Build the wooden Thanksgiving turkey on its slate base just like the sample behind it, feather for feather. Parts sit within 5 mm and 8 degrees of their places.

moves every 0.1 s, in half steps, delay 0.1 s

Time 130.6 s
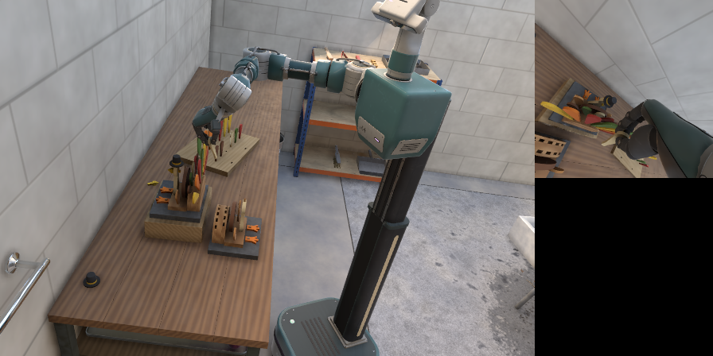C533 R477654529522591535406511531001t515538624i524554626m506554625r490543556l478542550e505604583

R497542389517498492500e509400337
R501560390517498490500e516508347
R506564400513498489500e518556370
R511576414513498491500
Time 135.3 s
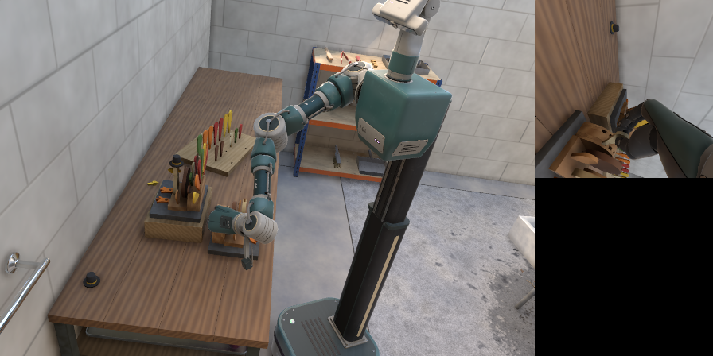C533 R492704498500560580400496503001t515538624i524553625m508554625r490543556l478542550e523641534

R504514518
R503510513t501514495i498492497m499494497
R504506507t500505499i499497499m499498499
R503502503t500499500i500501500m500501500
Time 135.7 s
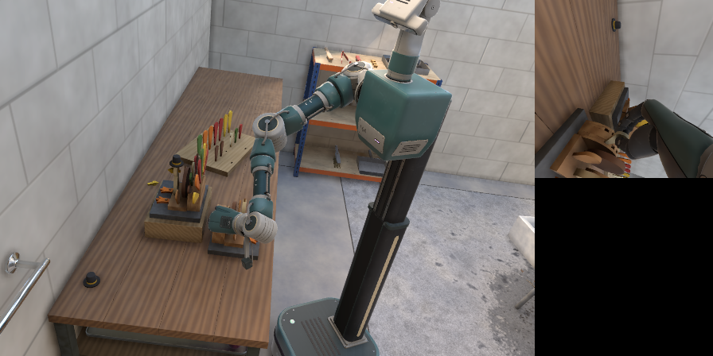C533 R492707501500560580400496503001t515538624i524553625m508554625r490543556l478542550e522642536

Rt500499500i500501500m500501500
Rt500499500i500502500m500502500
Rt500498500i500503500m500502500
Rt500495500i500507500m500506500r500499501l500499501
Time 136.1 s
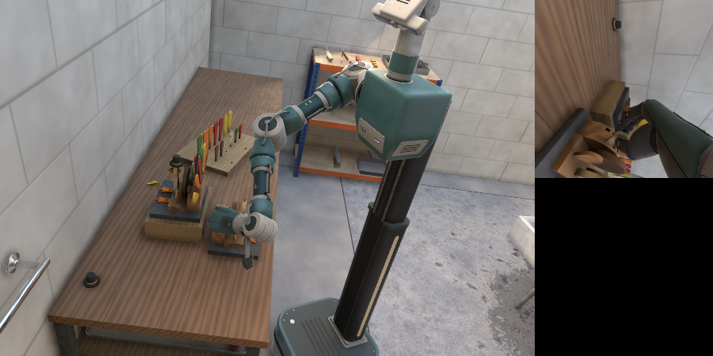C533 R492707501500560580400496503005t515535625i525555626m508556625r490543556l478542550e522642537

Rt500492500i500509500m500509500r500498504l501497503
Rt500494500m499508500l500499504
Rt500497500i499504500r500499507l500499503
Rl500499505
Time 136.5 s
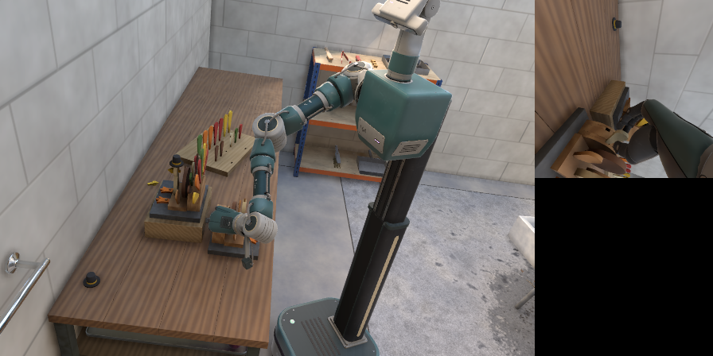C533 R492707501500560580400496503020t515529625i524564626m507564625r490541559l478540553e522642537

Rr500500504l501499504
Rr500500502l501500504
Rr500500502
hold
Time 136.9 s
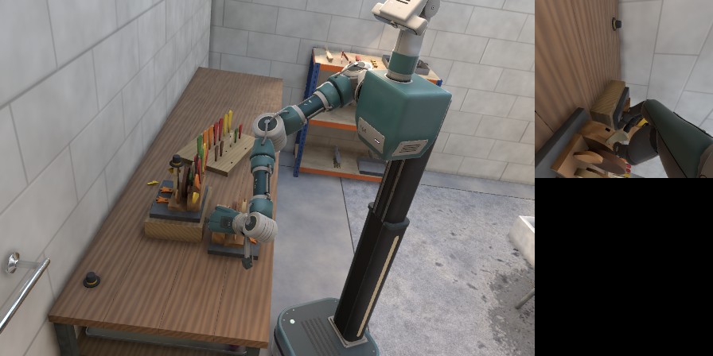C533 R492707501500560580400496503022t515528625i524565626m507566625r490540565l479539559e522642537

hold
R503484480t500498500i500502500m500502500
R505468466e504474468
R516442471494502500500e481426470
R527426501487504501500e456394501
